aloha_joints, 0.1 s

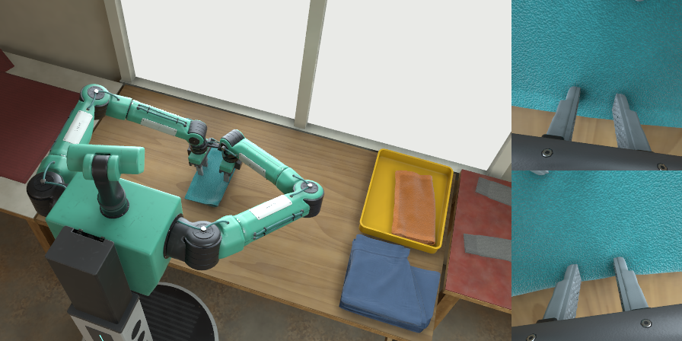R joints 75 38 -91 102 -101 79 154, 563 -140 23, -1 8 -100, 100 0 -1, 35. L joints 89 13 -109 91 90 -67 -13, 558 -35 22, -1 -8 -100, -100 1 1, 35. Torso joints 606. Base. Camera -609 -608 1780, 56 17 -81, 33 -94 3
[1.556, 0.223, -1.901, 1.585, 1.570, -1.163, -0.218, 0.31, 1.314, 0.661, -1.580, 1.776, -1.762, 1.380, 2.696, 0.32, 0.606, 0.000, 0.000, 0.000]

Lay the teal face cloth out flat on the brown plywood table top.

[1.555, 0.223, -1.902, 1.585, 1.569, -1.161, -0.218, 0.31, 1.313, 0.661, -1.581, 1.776, -1.764, 1.379, 2.697, 0.32, 0.606, 0.000, 0.000, 0.000]
